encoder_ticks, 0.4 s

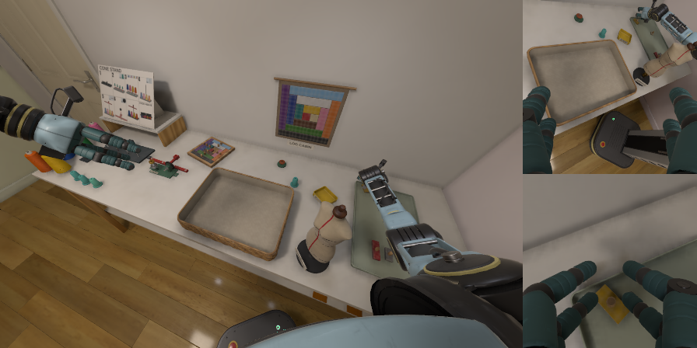R joints 18 38 5 52 -4 -47 146, 494 -697 66, 32 -66 -68, -90 -43 0, 25, tips 19 -21 131, 19 20 131, -19 21 131, -19 -20 131. L joints 74 51 -49 84 -63 90 -108, 523 175 435, 2 -74 -68, -82 -40 41, 112, tips 19 66 131, 19 -66 131, -19 -66 131, -19 66 131. Torso joints 778. Base. Camera 130 -25 698, 65 -21 -73, -31 -95 0
2254,2480,2110,2644,1999,1514,3714,25,19,-21,131,19,20,131,-19,21,131,-19,-20,131,2894,2628,1490,3009,1326,3069,814,112,19,66,131,19,-66,131,-19,-66,131,-19,66,131,778,0,0,2048

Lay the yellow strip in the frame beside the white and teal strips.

2263,2475,2107,2625,1992,1528,3718,25,19,-21,131,19,20,131,-19,21,131,-19,-20,131,2894,2628,1490,3008,1326,3069,814,112,19,66,131,19,-66,131,-19,-66,131,-19,66,131,778,0,0,2048
